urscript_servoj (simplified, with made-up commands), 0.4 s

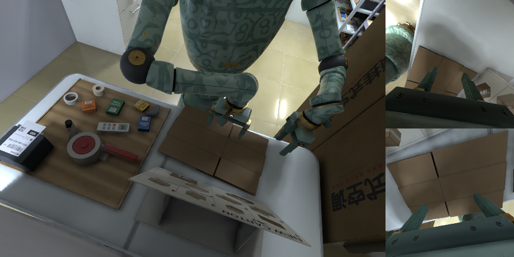R joints 72 28 -88 108 -149 106 82, 404 -84 131, 0 0 -100, -57 -82 0, 110. L joints 49 25 -51 94 87 -110 -24, 495 113 121, 7 -21 -98, 94 -30 13, 59. Torso joints 313. Base. Camera 771 -353 723, -53 21 -82, 20 97 12
right: servoj([1.2579, 0.4884, -1.5438, 1.8902, -2.5932, 1.8421, 1.4326])
right: rq_move(0)
left: servoj([0.8537, 0.4448, -0.8888, 1.6439, 1.5271, -1.9250, -0.4155])
left: rq_move(118)
set_torso([0.313])
set_base([0.000, 0.000, 0.0000])

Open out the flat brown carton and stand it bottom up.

right: servoj([1.3028, 0.4985, -1.5562, 1.9381, -2.5830, 1.8545, 1.4648])
left: servoj([0.9810, 0.5325, -1.0490, 1.7049, 1.5852, -1.8137, -0.3660])
set_torso([0.288])
set_base([0.000, 0.000, -0.0002])
